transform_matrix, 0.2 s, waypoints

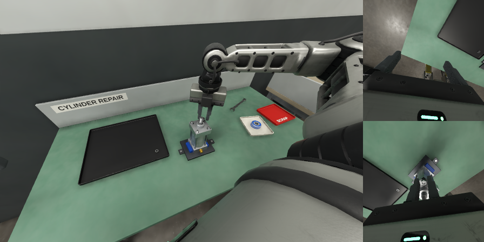R 351 -304 160, 0 1 -100, -72 -69 0, 20. L 395 257 253, 0 0 -100, 0 -100 0, 110. Base. Head -33 45. Camera 108 -44 477, 59 -39 -71, -54 -84 0
right matrix: 0.690 -0.724 0.000 0.351 -0.724 -0.690 0.007 -0.304 -0.005 -0.005 -1.000 0.160; gripper: 0.020
left matrix: 1.000 0.001 0.000 0.395 0.001 -1.000 0.000 0.257 0.000 0.000 -1.000 0.253; gripper: 0.110
base: 0.000 0.000 0.000
head: -0.575 0.784

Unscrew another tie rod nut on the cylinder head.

right matrix: 0.264 -0.964 0.004 0.349 -0.964 -0.264 0.006 -0.305 -0.005 -0.005 -1.000 0.160
head: -0.573 0.784
